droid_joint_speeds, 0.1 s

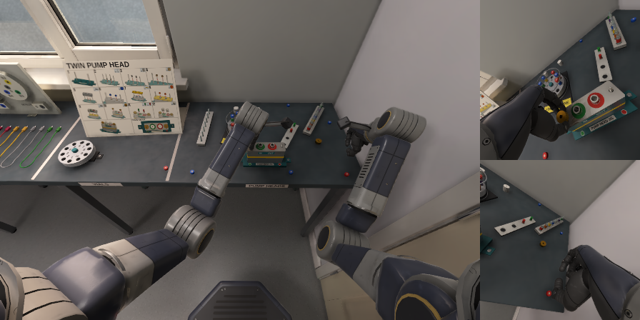R joints 12 35 13 92 -1 -91 -12, 549 -363 128, -1 1 -100, 97 -24 -1, 5, tips 17 32 107, 18 62 108, 6 43 74, -9 40 66, -21 39 59. L joints -29 46 -2 66 -17 -81 30, 603 -40 101, -1 1 -100, -100 -2 1, 19, tips 16 -29 124, 23 -63 125, 6 -63 125, -10 -40 63, -21 -39 56. Torso joints 582. Base. Head 0 52. Camera 109 -1 636, 61 0 -79, 0 -100 0

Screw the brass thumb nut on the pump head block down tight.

[0.00, -0.01, 0.00, 0.00, 0.00, 0.00, 0.00, 0.95, 0.000, 0.000, 0.000, 0.000, 0.000, 0.000, 0.000, 0.000, 0.000, 0.000, 0.000, 0.000, 0.000, 0.000, 0.000, 0.50, 0.01, -0.01, 0.01, 1.54, 0.14, -2.41, 0.96, 0.000, -0.009, 0.001, 0.000, 0.000, 0.000, 0.000, 0.000, 0.000, 0.000, 0.000, 0.000, -0.006, 0.010, -0.008, 0.002, 0.000, 0.000, 0.00, 0.00, 0.00]
